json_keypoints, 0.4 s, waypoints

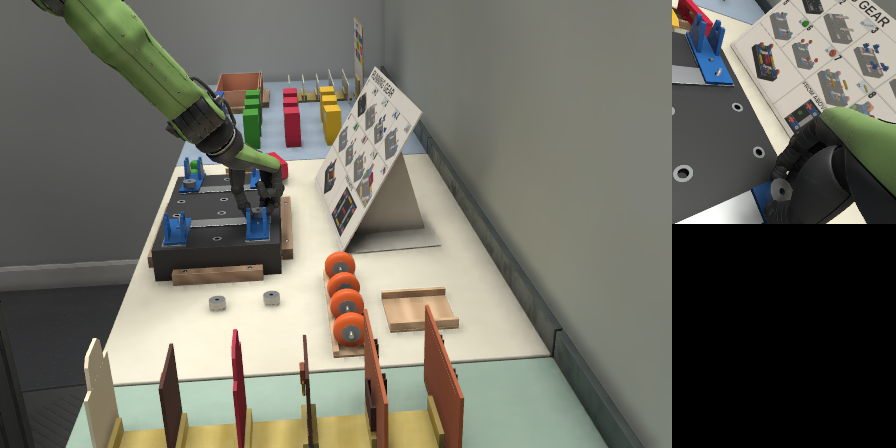R 232 -517 82, 3 -2 -100, 98 -21 3, 19, tips 16 29 124, 23 62 125, 6 63 125, -10 40 65. Base. Camera -662 -1340 566, 74 54 -39, 58 -81 -3
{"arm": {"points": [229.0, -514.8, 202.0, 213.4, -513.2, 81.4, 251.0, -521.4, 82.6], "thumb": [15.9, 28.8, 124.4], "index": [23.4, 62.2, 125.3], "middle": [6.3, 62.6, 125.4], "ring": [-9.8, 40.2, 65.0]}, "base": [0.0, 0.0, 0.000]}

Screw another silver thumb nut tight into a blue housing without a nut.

{"arm": {"points": [231.7, -516.9, 201.6, 221.9, -514.3, 81.5, 243.3, -521.2, 81.7], "thumb": [17.8, 55.7, 114.9], "index": [21.5, 50.2, 120.4], "middle": [5.2, 50.4, 120.1], "ring": [-9.8, 40.2, 60.7]}}
